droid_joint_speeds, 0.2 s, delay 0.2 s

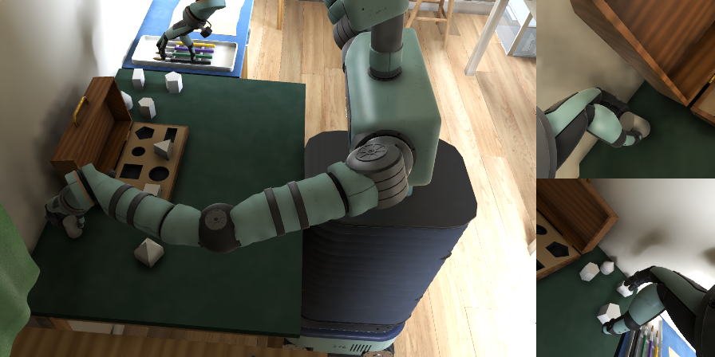R joints 129 80 -125 109 -117 49 -130, 571 -289 967, 0 0 -100, 100 0 0, 70, tips 13 -2 104, 17 81 105, 4 80 105. L joints 80 39 -56 49 80 -62 35, 740 216 850, 0 0 -100, -99 16 0, 30, tips 13 -16 105, 18 -60 105, 4 -59 106. Torso joints 188. Base. Camera 299 790 1728, -1 -65 -76, -100 -5 5

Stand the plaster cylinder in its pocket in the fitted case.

[0.00, 0.00, 0.00, 0.00, 0.00, 0.00, 0.00, 0.14, 0.000, 0.000, 0.000, 0.000, 0.000, 0.000, 0.000, 0.000, 0.000, 0.00, 0.00, 0.00, 0.00, 0.00, 0.00, 0.00, 0.84, 0.005, -0.018, -0.009, -0.005, -0.001, -0.004, 0.000, -0.014, -0.004, 0.000, 0.000, 0.000, 0.00]
